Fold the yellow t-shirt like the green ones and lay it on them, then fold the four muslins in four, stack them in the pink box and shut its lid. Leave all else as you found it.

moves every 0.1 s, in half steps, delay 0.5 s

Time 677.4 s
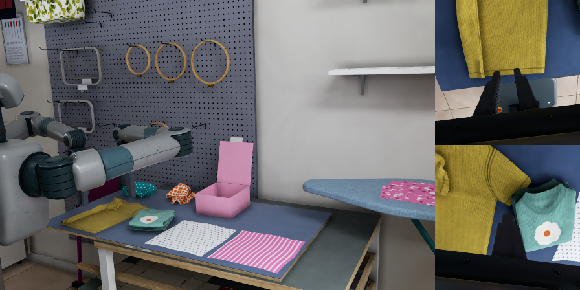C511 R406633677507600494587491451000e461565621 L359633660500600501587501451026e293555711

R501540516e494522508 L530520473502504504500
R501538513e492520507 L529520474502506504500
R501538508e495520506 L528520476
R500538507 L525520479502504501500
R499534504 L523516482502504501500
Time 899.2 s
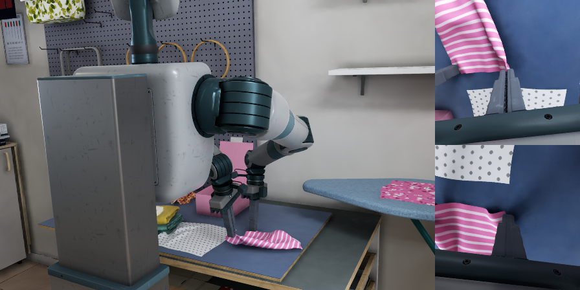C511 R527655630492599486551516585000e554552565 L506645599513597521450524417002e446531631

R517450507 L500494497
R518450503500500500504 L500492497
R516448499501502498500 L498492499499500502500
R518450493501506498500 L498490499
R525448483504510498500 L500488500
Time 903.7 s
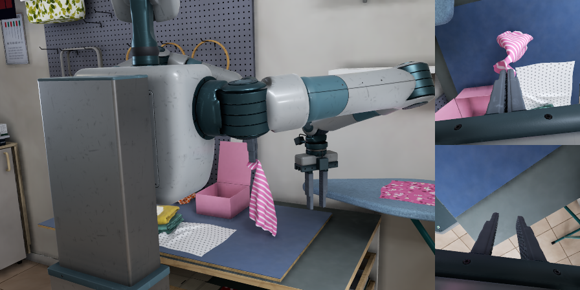C511 R574614576500600500594499533034e613514507 L529587626504600508449509415002e444494629

R496498502 L496500499
hold
hold
L497498500
hold
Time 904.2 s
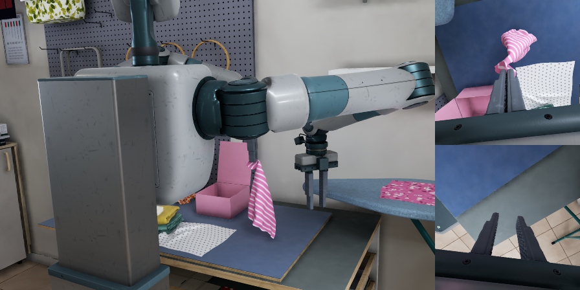C511 R574614576500600500594500533034e613514507 L529587626504600508449509415002e444494629

hold
hold
hold
hold
hold
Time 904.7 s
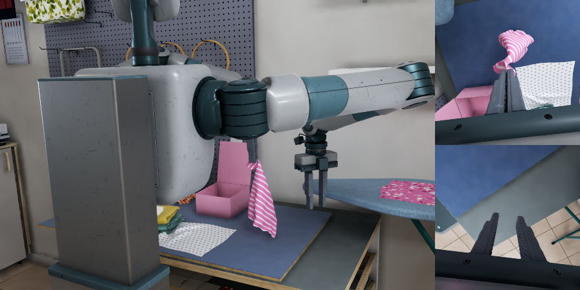C511 R574614576500600500594500533034e613514507 L528587626504600508449509415002e444494629

hold
hold
hold
hold
hold
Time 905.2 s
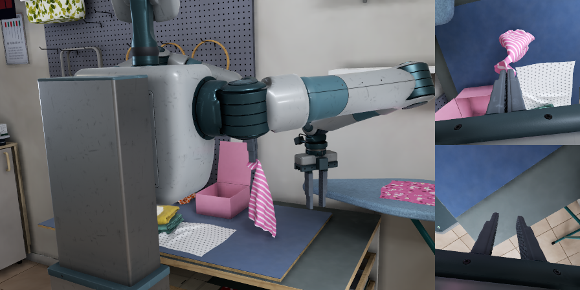C511 R574614576500600500594500533034e613514507 L529587627504600508449509415002e444494629

hold
hold
L496500499
L493506492
L489514487
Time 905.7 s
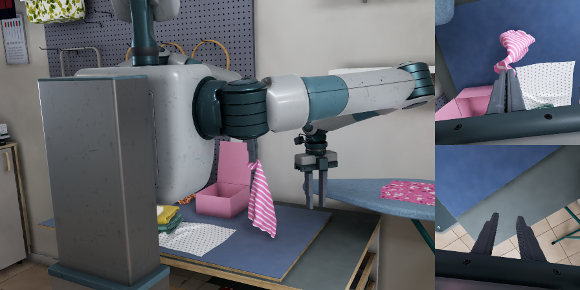C511 R574614576500600500594500533034e613514507 L529587627504600508449509415002e444494629

L485524479
L483530475
L481534471501500498500
L481536469
L480540466502500497500
L479542465
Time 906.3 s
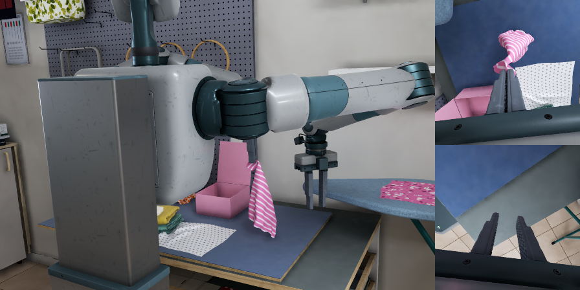C511 R574614576500600500594500533034e613514507 L528588626505600508449509415002e444495629

L478544462e503516502
L477546461501500498500
L475548457504500498500
L476550455
L474550454
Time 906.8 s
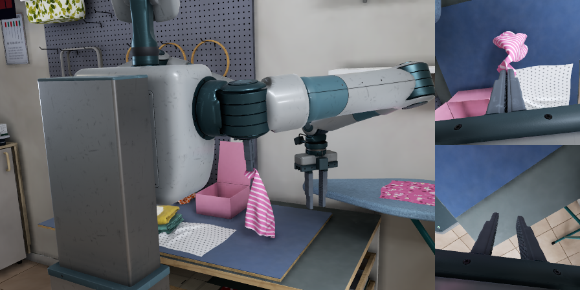C511 R574614576500600500594500533034e613514507 L525594621505599509449510415002e443497630

L476552452501500498500
L474552451502500497500
L475552449
L475552449
L475554447501500498500e524534495
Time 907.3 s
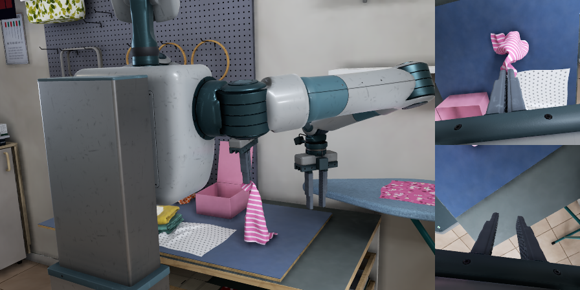C511 R574614576500600500594500533034e613514507 L522604613507599511449513415002e444500630

L475552447
L475554447503500500500
L475552449503500500500
L475552449504500498500
L475552449
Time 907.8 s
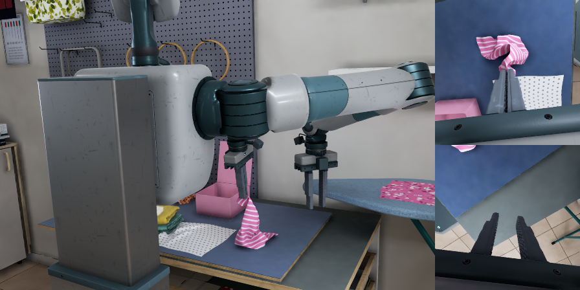C511 R574614576500600500594500533034e613514507 L517614604508599512450515415002e446506630

L476552452
L476550455501500498500
L478548456
L476546458502502497500
L477544461
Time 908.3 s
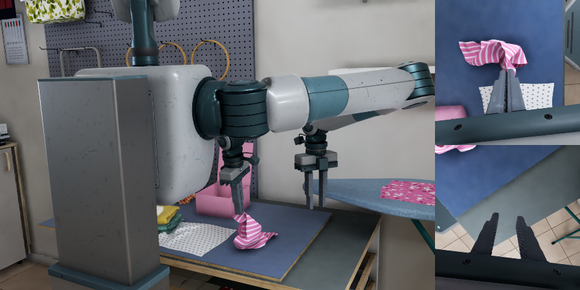C511 R574614576500600500594500533034e613514508 L513625594508599514450516415002e451513629

L477542463
L480540463501500498500e516542489
L480538466
L481536469503500500500
L483532473
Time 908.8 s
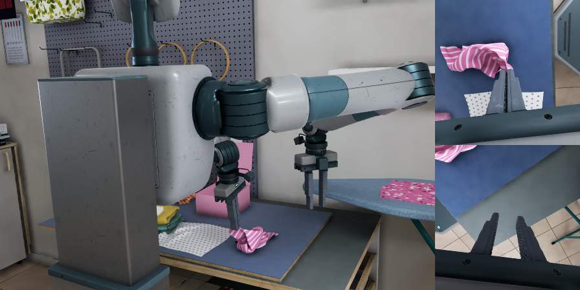C511 R574614576500600500594500533034e613514508 L509635585509598515450518415002e455523628

L485528477
L489518482
hold
hold
L497500498
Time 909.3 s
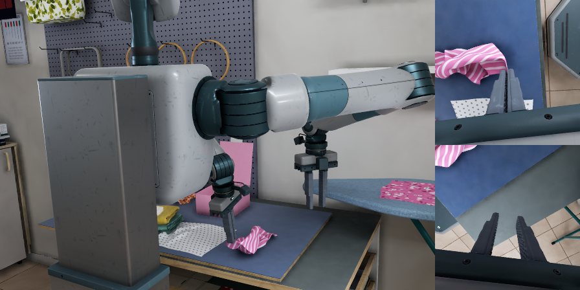C511 R574614576500600500594500533034e613514508 L505643579510598516450519416002e457531626

hold
hold
L502490507
L505480514
L509468522497500500500
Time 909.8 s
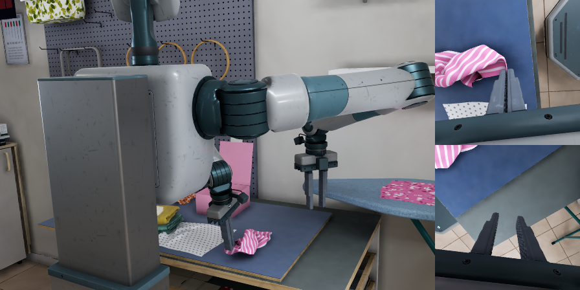C511 R574614576500600500594500533034e613514508 L504646576510598517450520416002e459535625

L512462524
L514458528
L516454529497500500500
L515450533
L515448533496500502500e488440509
L515444533
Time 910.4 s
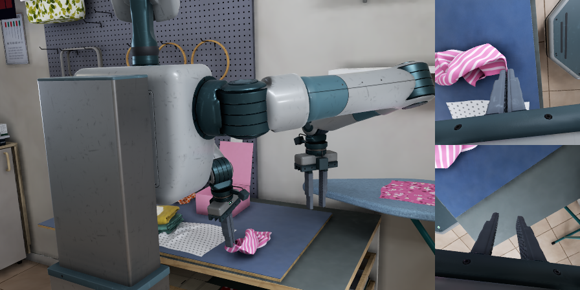C511 R574614576500600500594500533034e613514508 L505644578510598517450519416002e458533625

L517440535496500502500
L516438536496500502500
L514436538496502502500
R496498499 L513432539498510503500
L512426541498518503500
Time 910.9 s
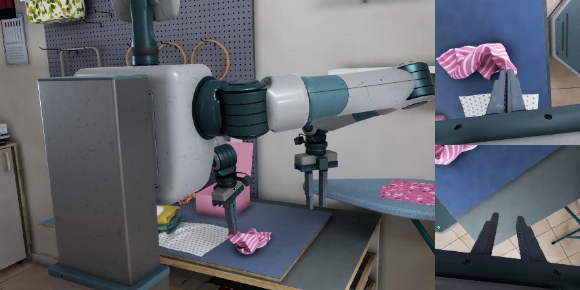C511 R574614576500600500594500533034e613514508 L508635584509599514449517416002e455524628

L511422543498526506500
L508418543498530506500
L507414545498532506500
L506412546496532505500
L502416544496532505500e464446501
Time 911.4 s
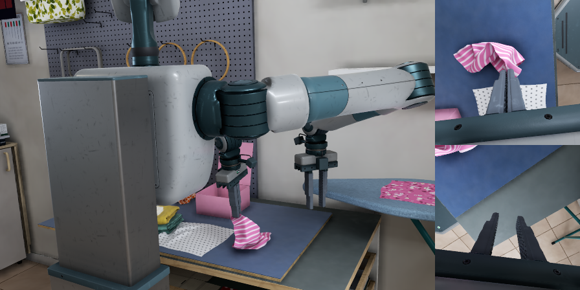C511 R574614576500600500594500533034e613514508 L511623591508599512447514416002e451512629

L502418541496532505500
L498424536498534506500
L497430530498534506500
L497438525499534504500
L496442522498536503500
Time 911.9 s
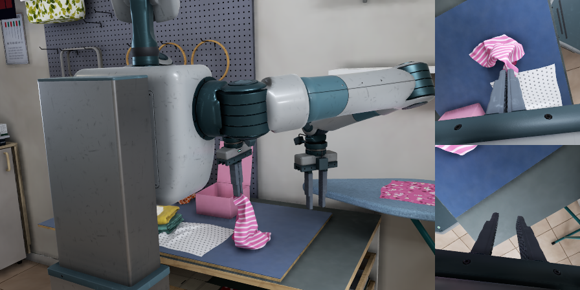C511 R574614576500600500594500533034e613514508 L513607600506599509431510428002e445500630

L494446518498536503500
L495450516498536503500
L495452514498536503500
L495454514499536502500e487484498
L496454512499534502500
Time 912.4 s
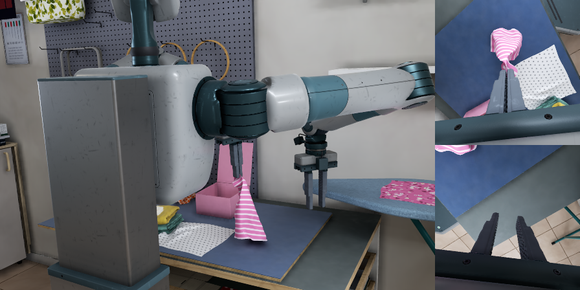C511 R574614576500600500594500533034e613514508 L513594606504600506417507445002e438492630

L494458511499534502500
L494460511498532503500
L494464511499532502500
L496466509499532502500
L495470506499530502500
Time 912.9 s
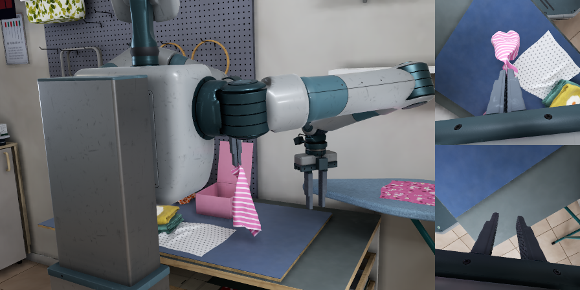C511 R574614576500600500594500533034e613514508 L513584610503600504406504467002e434488630

L495472504499530502500
L495476504499528502500
L495480504499526502500
L495482504499524502500
L496484502499524502500
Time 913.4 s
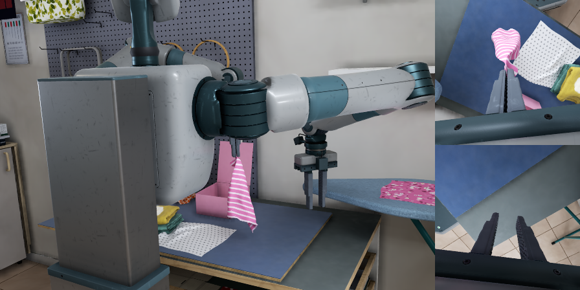C511 R574614576500600500594500533034e613514508 L512577612503600502401503488002e431486630

L496488502499522502500e503500500
L494490501499520502500
L494492501499518502500
L496494499
hold
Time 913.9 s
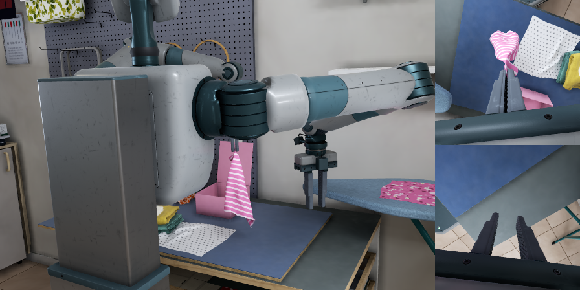C511 R574614576500600500594500533034e613514508 L512573613502600501400502506002e430486630

hold
L498498499500502500500
hold
hold
hold
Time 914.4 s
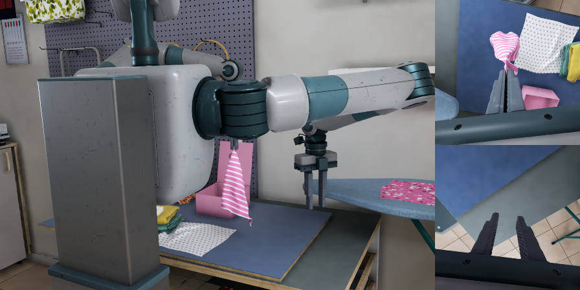C511 R574614576500600500594500533034e613514508 L512572613501600500402501518002e430486630

hold
hold
hold
hold
hold
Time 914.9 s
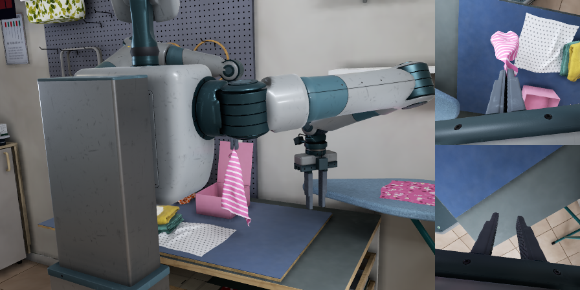C511 R574614576500600500594500533034e613514508 L512572613500600500402500519002e430486630

hold
hold
hold
R496498499502498504500 L498498499500494500500
R493498502504496505500 L498498499500488500500
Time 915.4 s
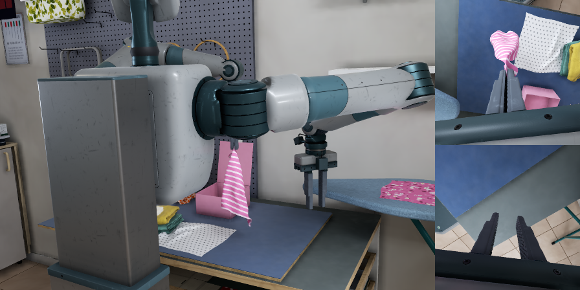C511 R574614576500600500594500533034e613514508 L512572613500600500402500519002e430486630

R490498503507496508500 L498498499500482500500
R489498504508494509500 L497498498500478500500
R489498504508494509500 L496498499500476500500
R488498506510494510500 L496498499500474500500
R486498505509494512500 L496498499500472500500
R485498507511492513500 L498498499500472500500e505492496
R484498508511492513500 L498498499500470500500
